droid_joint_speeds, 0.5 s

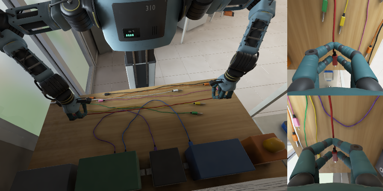R joints 63 92 -92 133 70 -69 48, 298 -336 111, -2 0 -100, 100 -6 -2, 0, tips 19 -10 129, 19 -1 129, -19 11 130, -19 -13 130. L joints 62 97 -92 131 73 -66 39, 291 364 111, -2 0 -100, -100 -3 2, 0, tips 19 2 131, 19 -7 132, -19 -12 130, -19 11 130. Torso joints 794. Base. Camera 642 -50 674, -59 5 -81, 13 99 -4

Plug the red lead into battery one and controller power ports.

[0.25, -0.80, -0.05, -0.62, 0.12, -0.16, -0.19, 1.00, 0.000, 0.000, 0.000, 0.000, 0.000, 0.000, 0.000, 0.000, 0.000, 0.000, 0.000, 0.000, 0.22, -0.71, 0.01, -0.66, 0.12, -0.18, -0.42, 1.00, 0.000, 0.000, 0.000, 0.000, 0.000, 0.000, 0.000, 0.000, 0.000, 0.000, 0.000, 0.000, 0.002, 0.000, 0.000, 0.000]
